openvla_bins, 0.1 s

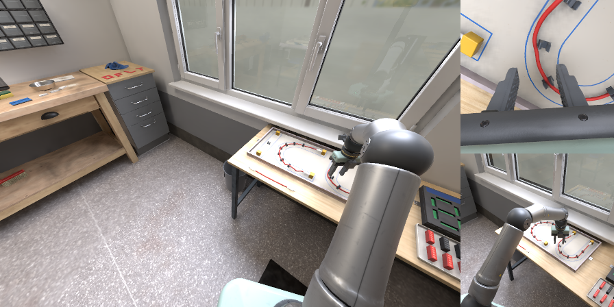R 499 91 772, 0 74 68, 100 -3 3, 44. Base. Camera 657, 0 -74 -67

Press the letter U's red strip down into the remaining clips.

128 128 128 128 128 128 101 128 128 128
